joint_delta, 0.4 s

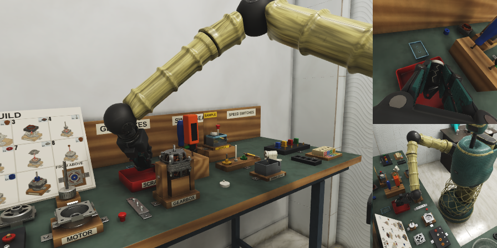R joints 121 8 44 95 82 79 131, 846 -71 85, 46 -57 -68, -77 -63 1, 28. Torso joints 509. Base. Camera 156 366 315, 72 -68 -14, -69 -72 -3

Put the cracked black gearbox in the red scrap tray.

R495497498495499501506472 B500500500
